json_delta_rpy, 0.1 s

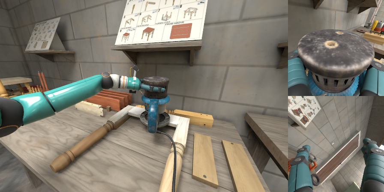R 462 -518 1157, 89 -20 41, -45 -47 76, 126, tips 0 -75 146, 12 74 147, -12 74 147. L 562 376 909, 82 -54 -16, -55 -84 3, 101, tips 0 59 146, 12 -59 146, -12 -60 147. Base. Head 46 19. Camera 172 68 1037, 66 68 -33, 72 -70 0

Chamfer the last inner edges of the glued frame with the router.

{"left": {"grip": 0.68}}
